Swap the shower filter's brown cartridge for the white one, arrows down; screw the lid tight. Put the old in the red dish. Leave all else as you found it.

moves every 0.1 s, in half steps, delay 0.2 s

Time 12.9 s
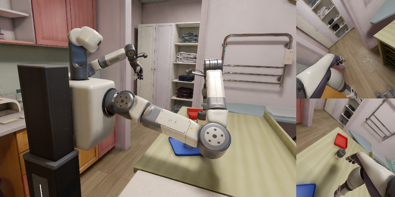C514 R575556457500600500539500592096t515488623i521606624m504606625r487607622l472604602e554564376 L485539566500600500461500408096t515512623i521394624m504394625r487393622l472396602e399523539

hold
R500496500 L500496500
R500488500e500488500 L500488500e500488500
R500474500e500474500 L500474500e500472500
R500460500e500460500 L500460500e500460500
R498450499e502452501 L498450499e501454498
R500448500e503452502 L500448500e503454499
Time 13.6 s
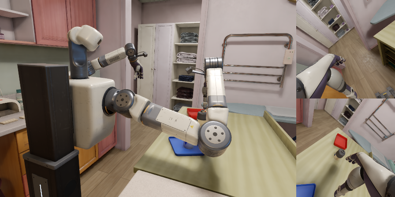C514 R575553457500600500539500592096t515488623i521606624m504606625r487607622l472604602e554561376 L486536566500600500461500408096t515512623i521394624m504394625r487393622l472396602e399521539

R500452500e501454503 L500450500e501454498
R500454500e502456501 L502454501e500454500
R500454500e500454500 L500456500e500454500
R500454500e500454500 L500456500e500456500
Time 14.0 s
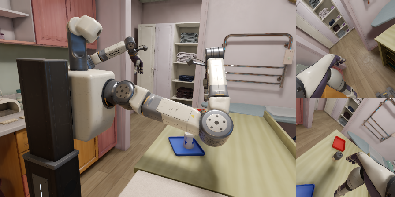C514 R575543457500600500539500592096t515488623i521606624m504606625r487607622l472604602e555552377 L485526566500600500461500408096t515512623i521394624m504394625r487393622l472396602e399511539

R500456500e500456500 L500456500e500456500
R500456500e500456500 L500456500e500456500
R500458500e500456500 L500456500e500456500
R500458500e500456500 L500456500e500458500
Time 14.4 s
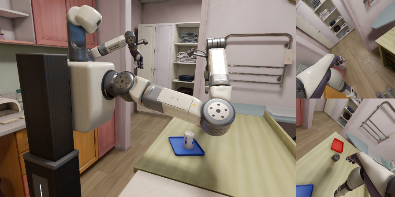C514 R575533456500600500539500592096t515488623i521606624m504606625r487607622l472604602e555541377 L485516566500600500461500408096t515512623i521394624m504394625r487393622l472396602e399500539

R500460500e500460500 L500460500e500460500
R500460500e500460500 L500460500e500460500
R500460500e500460500 L500462500e499460502
R500460500e498458499 L500460500e499458502
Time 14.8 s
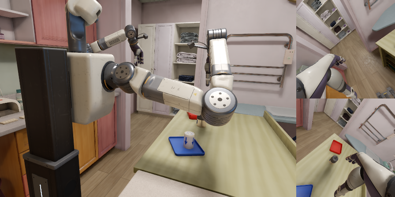C514 R575526456500600500539500592096t515488623i521606624m504606625r487607622l472604602e555534377 L485508566500600500461500408096t515512623i521394624m504394625r487393622l472396602e399494539

R500464500e498460496 L500464500e496460502
R500474500e496468495 L500474500e496468502
R500488500 L500488500
hold
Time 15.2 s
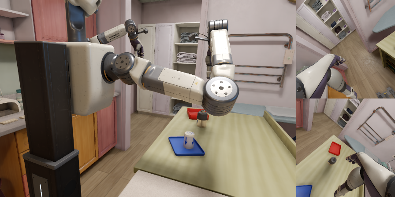C514 R575517457500600500539500592096t515488623i521606624m504606625r487607622l472604602e555526376 L485500566500600500461500408096t515512623i521394624m504394625r487393622l472396602e399485539

hold
hold
hold
hold
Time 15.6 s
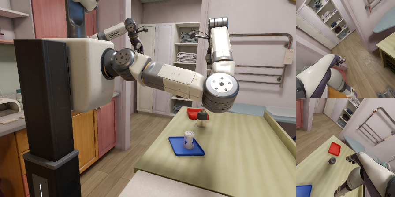C514 R575516457500600500539500592096t515488623i521606624m504606625r487607622l472604602e554524376 L486499566500600500461500408096t515512623i521394624m504394625r487393622l472396602e399483539

B500500499
B502500494
B505500488
B508500480
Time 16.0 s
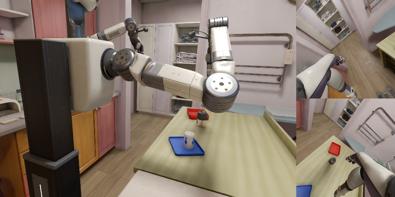C514 R575516456500600500539500592096t515488623i521606624m504606625r487607622l472604602e554524376 L486499565500600500461500408096t515512623i521394624m504394625r487393622l472396602e399483539

B510500473
B513500465
B515501458
B517502452
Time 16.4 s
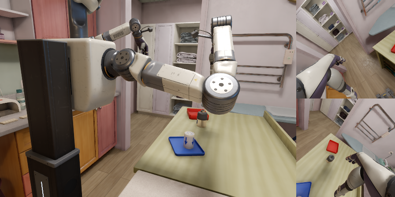C514 R579516448500600500546500589096t515488623i521606624m504606625r487607622l472604602e552524370 L498499564500600500454500411096t515512623i521394624m504394625r487393622l472396602e410483544

B519502446
B521503441
B523504436
B524505431
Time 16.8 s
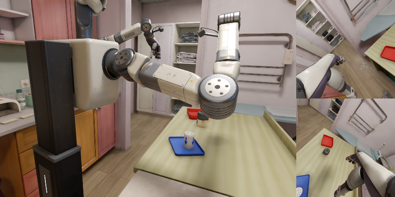C514 R583516434500600500557500582096t515488623i521606624m504606625r487607622l472604602e547524361 L518499559500600500443500418096t515512623i521394624m504394625r487393622l472396602e425483550

B525507426
B525509423
B525510418
B524511416
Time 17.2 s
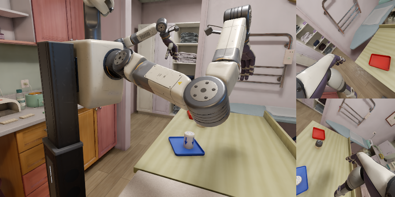C514 R585516412500600500572500569096t515488623i521606624m504606625r487607622l472604602e535524348 L546499548500600500428500431096t515512623i521394624m504394625r487393622l472396602e452483558

B523513414
B522514412
B521514411
B519515410
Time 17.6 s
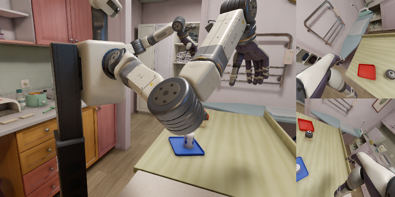C514 R577516387500600500587500550096t515488623i521606624m504606625r487607622l472604602e515524336 L572499528500600500413500450096t515512623i521394624m504394625r487393622l472396602e483483559

B516515411
B514515411
B511514413
B510513415
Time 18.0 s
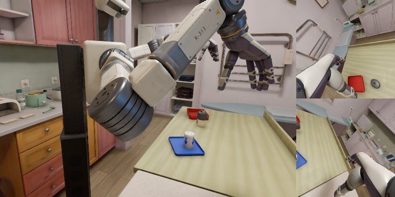C514 R557516359500600500597500523096t515488623i521606624m504606625r487607622l472604602e480524328 L592499496500600500403500477096t515512623i521394624m504394625r487393622l472396602e520483550

B508512418
B506511420
B504509425
B503508429
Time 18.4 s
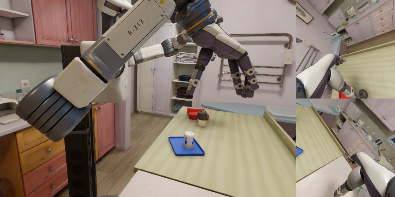C514 R535516342500600500600500502096t515488623i521606624m504606625r487607622l472604602e457524328 L598499468500600500400500498096t515512623i521394624m504394625r487393622l472396602e536483538

B502506434
B502505440
B501504445
B500503451
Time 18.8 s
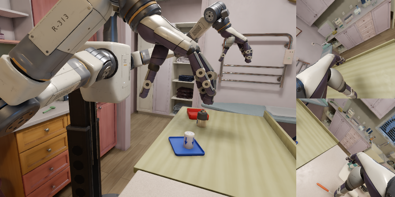C514 R509516328500600500598500482096t515488623i521606624m504606625r487607622l472604602e429524331 L596498440500600500402500518096t515512623i521394624m504394625r487393622l472396602e550483520

B500502457
B501501464
B501501471
B500500478
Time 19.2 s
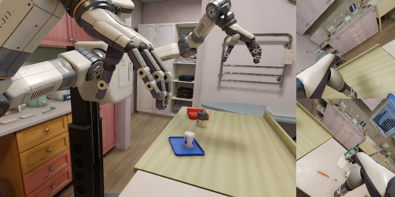C514 R490516322500600500595500469096t515488623i521606624m504606625r487607622l472604602e410524335 L591498420500600500405500531096t515512623i521394624m504394625r487393622l472396602e557483506

B499500485
B500500492
hold
hold
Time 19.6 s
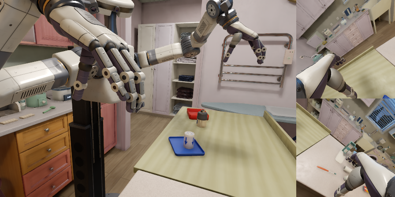C514 R481516319500600500593500464096t515488623i521606624m504606625r487607622l472604602e401524338 L588499412500600500407500536096t515512623i521394624m504394625r487393622l472396602e559483498

hold
hold
Li501500500r500513502l500503502
Li502500500m501500500r500540494l502524507
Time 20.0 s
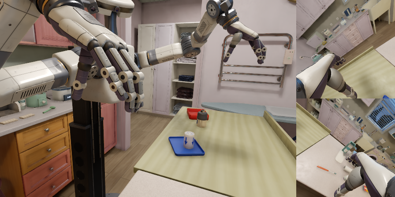C514 R482516319500600500593500463096t515488623i521606624m504606625r487607622l472604602e400524338 L588499412500600500407500537096t515512623i521394624m504394625r487393622l472396602e560483497

Li502500500m502500500r502561468l506556494
Lr503550450l507560465
Lr502523457l504536454
Lr501504479l501508468
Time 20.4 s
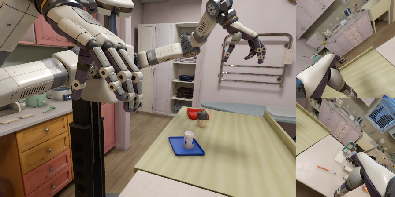C514 R481516319500600500593500463096t515488623i521606624m504606625r487607622l472604602e400524338 L588499412500600500407500537096t515512623i523394624m506394625r489456591l477453595e560483497

Lr500500494l500499486
Lr500500495
Ll501500497
Ri501500500r500487501l500497502
